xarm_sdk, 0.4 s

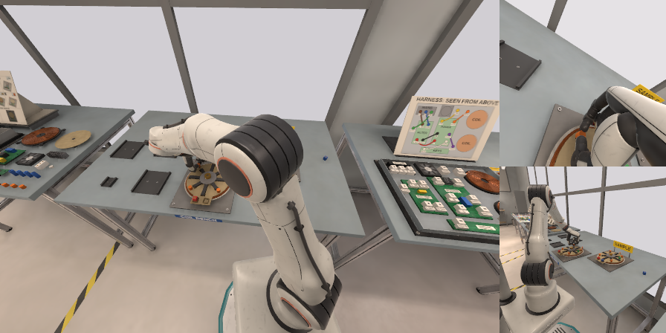R 602 308 41, 0 0 -100, 87 -50 0, 1, tips 25 49 154, 27 80 157, 9 64 89, -14 61 79, -31 59 72. Base. Head -8 47. Camera 20 147 630, 68 -10 -73, -14 -99 0
arm.set_servo_cartesian([602.5, 308.4, 41.1, 180.0, -0.2, 60.2])
arm.set_gripper_position(7)
arm.move_thumb(25.0, 49.4, 153.9)
arm.move_index(27.0, 80.1, 156.6)
arm.move_middle(9.2, 63.7, 89.1)
arm.move_ring(-14.3, 60.9, 79.3)
arm.move_little(-31.0, 59.3, 72.5)
base.move(0.0, 0.0, 0.0)
head.move(-8.0, 46.9)

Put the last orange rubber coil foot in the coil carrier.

arm.set_servo_cartesian([601.8, 305.3, 41.1, 180.1, -0.2, 60.4])
arm.set_gripper_position(1)
arm.move_thumb(27.8, 63.6, 147.9)
arm.move_index(28.8, 67.0, 149.3)
arm.move_middle(9.3, 63.7, 89.0)
arm.move_ring(-14.9, 60.8, 79.2)
arm.move_little(-30.3, 59.1, 73.2)
base.move(0.0, 0.1, 0.0)
head.move(-7.9, 47.0)
